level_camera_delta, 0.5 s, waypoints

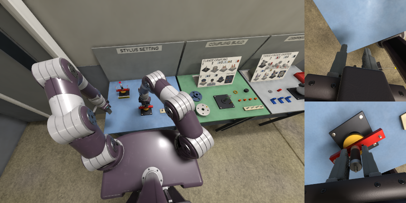R -60 823 440, 1 100 -1, 97 -1 -23, 28. L -339 709 328, 0 100 1, 88 0 -47, 34. Base. Camera 1790, 0 86 50, 100 0 0

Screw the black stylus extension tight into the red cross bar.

R500500500500432501500 L500500500 B500500500
